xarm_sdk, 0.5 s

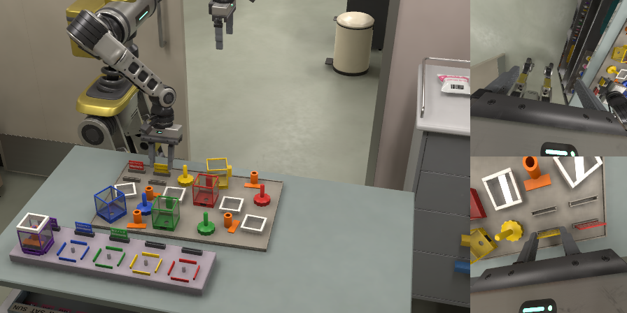R 299 -404 47, 0 -24 -97, -100 -3 0, 43. L 400 -53 307, 0 0 -100, 0 -100 0, 110. Base. Camera 895 -1863 1123, -21 80 -56, 97 25 0
right.set_servo_cartesian([298.9, -404.5, 47.1, 179.7, -13.7, -88.3])
right.set_gripper_position(333)
left.set_servo_cartesian([399.7, -52.7, 306.8, -180.0, 0.0, 0.0])
left.set_gripper_position(850)
base.move(0.0, 0.0, 0.0)

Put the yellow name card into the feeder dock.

right.set_servo_cartesian([298.7, -404.5, 46.9, 179.7, -13.7, -88.1])
right.set_gripper_position(302)
left.set_servo_cartesian([399.7, -52.8, 306.7, -180.0, 0.0, 0.0])
